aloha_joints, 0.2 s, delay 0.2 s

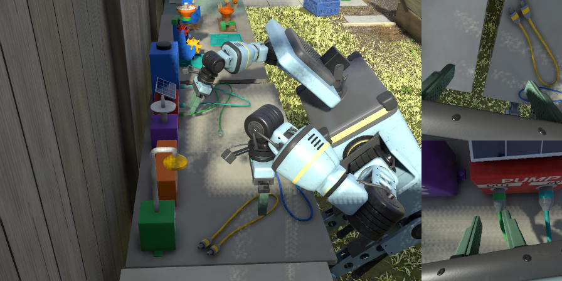R joints 140 65 -98 102 86 -71 27, 599 -368 889, 43 8 -90, 19 -98 0, 32. L joints 169 67 -101 102 114 -115 38, 430 400 1054, 0 0 -100, 0 -100 0, 110. Torso joints 278. Base. Camera 585 1311 1802, -3 -84 -54, -100 4 0
[2.955, 1.174, -1.760, 1.776, 1.992, -2.016, 0.671, 1.00, 2.444, 1.141, -1.718, 1.777, 1.497, -1.236, 0.472, 0.29, 0.278, 0.000, 0.000, 0.000]

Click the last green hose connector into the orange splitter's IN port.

[2.967, 1.176, -1.774, 1.768, 1.989, -2.016, 0.658, 1.00, 2.408, 1.247, -1.639, 1.872, 1.720, -1.205, -0.086, 0.29, 0.277, 0.000, 0.000, 0.000]
